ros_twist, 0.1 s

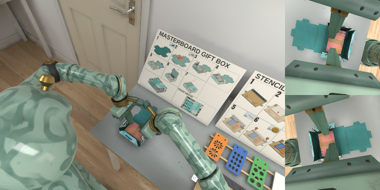R 462 -27 47, 1 49 -87, 100 0 1, 0. L 451 28 51, -1 -38 -93, -100 0 1, 0. Base. Camera 176 -185 748, 49 30 -82, 59 -81 6

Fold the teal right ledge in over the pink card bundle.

right_twist: {linear: {x: -0.011, y: -0.004, z: 0.059}, angular: {x: -0.31, y: 0.01, z: 0.00}}
right_gripper: {position: 0.000}
left_twist: {linear: {x: 0.002, y: -0.039, z: 0.000}, angular: {x: -0.16, y: -0.02, z: 0.00}}
left_gripper: {position: 0.000}
cmd_vel: {linear: {x: 0.000, y: 0.000}, angular: {z: 0.00}}
